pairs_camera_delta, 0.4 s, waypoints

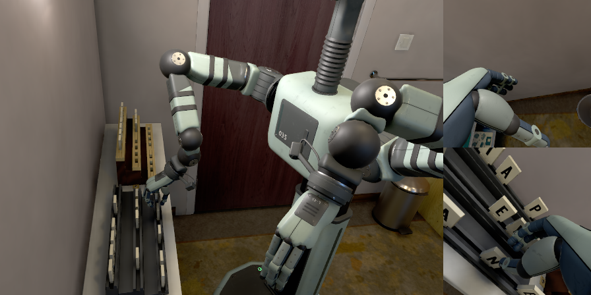R -207 177 1109, -10 82 56, -98 2 -21, 20, tips 13 23 105, 19 56 105, 6 55 105, -9 34 55. L 100 170 540, -10 83 55, 66 -36 66, 81, tips 13 10 103, 18 -89 104, 3 -89 105, -11 -90 102. Base. Camera 862, 10 -83 -55

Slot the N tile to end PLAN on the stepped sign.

R: position x=-1 y=+10 z=+9 grip=-3 thumb thumb_x=+0 thumb_y=+3 thumb_z=-1 index index_x=+0 index_y=+0 index_z=+0 middle middle_x=+0 middle_y=-1 middle_z=+0 ring ring_x=+0 ring_y=+0 ring_z=-1 | L: position x=+0 y=+0 z=+0 | base forward=+0 left=+0 turn_left=+0.0
